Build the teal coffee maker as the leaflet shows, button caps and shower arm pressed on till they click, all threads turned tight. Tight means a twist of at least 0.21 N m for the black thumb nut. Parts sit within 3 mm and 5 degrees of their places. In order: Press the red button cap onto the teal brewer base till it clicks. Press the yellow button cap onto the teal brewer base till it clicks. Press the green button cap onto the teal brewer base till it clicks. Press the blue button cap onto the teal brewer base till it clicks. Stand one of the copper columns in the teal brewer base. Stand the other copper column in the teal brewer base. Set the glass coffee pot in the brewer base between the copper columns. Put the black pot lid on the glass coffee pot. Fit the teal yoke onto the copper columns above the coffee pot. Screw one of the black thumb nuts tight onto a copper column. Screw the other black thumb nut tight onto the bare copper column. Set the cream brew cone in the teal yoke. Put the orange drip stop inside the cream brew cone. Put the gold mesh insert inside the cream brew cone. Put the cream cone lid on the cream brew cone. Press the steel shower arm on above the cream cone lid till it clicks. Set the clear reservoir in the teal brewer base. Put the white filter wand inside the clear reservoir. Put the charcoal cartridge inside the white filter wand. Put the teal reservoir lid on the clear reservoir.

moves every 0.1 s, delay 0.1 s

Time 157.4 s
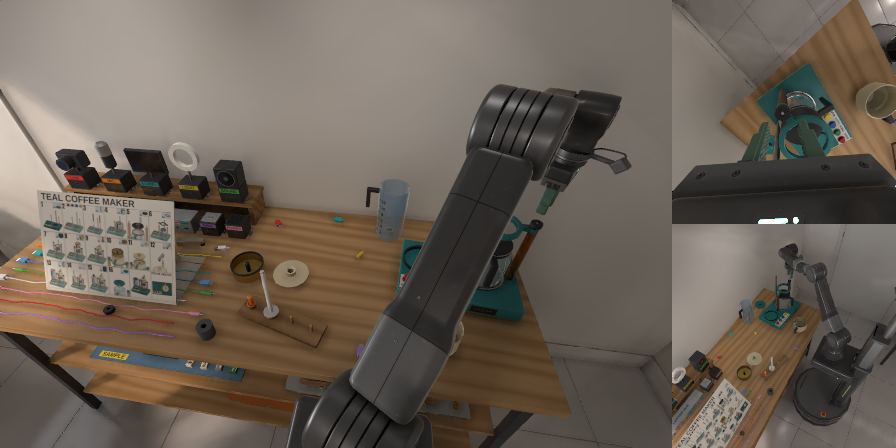C541 R624621405500600499432499427038e555544344

B501551502
B501550502
B500541502
B500528501
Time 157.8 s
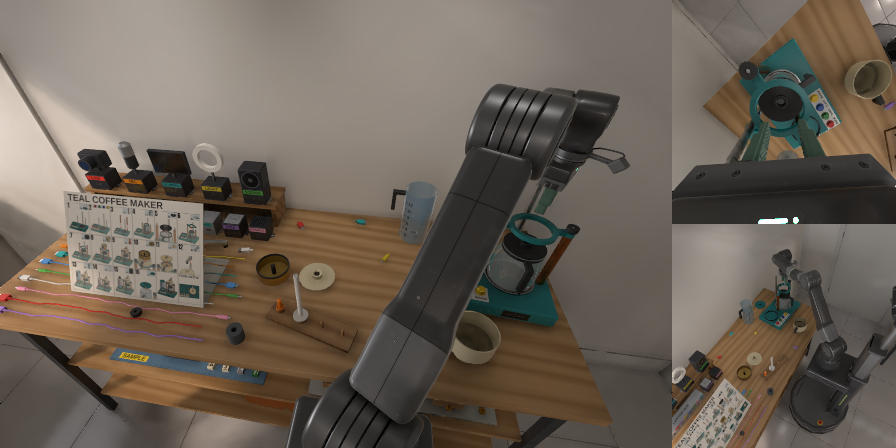C541 R624620405500600499432500427038e557544344

B500512500
hold
hold
R483502497500498500504 B500501500
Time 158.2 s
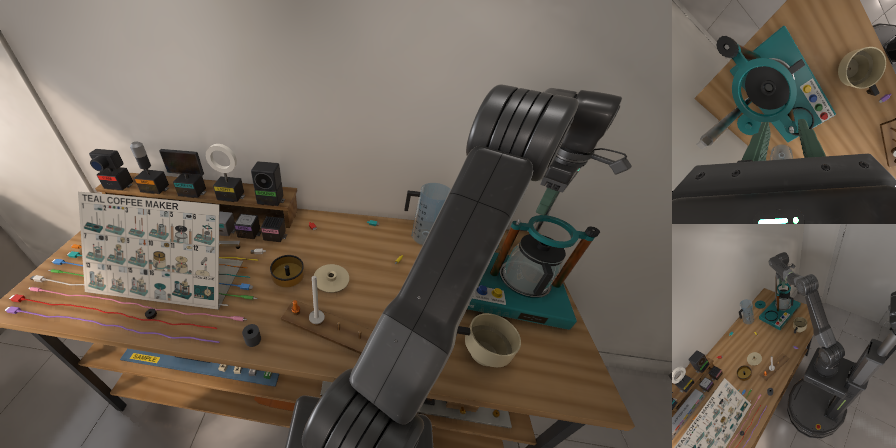C541 R625620405500600499431500427038e557545344

R462504496500497500500
R449504495500496499500
R448506494500495500500
R448508494500495500500
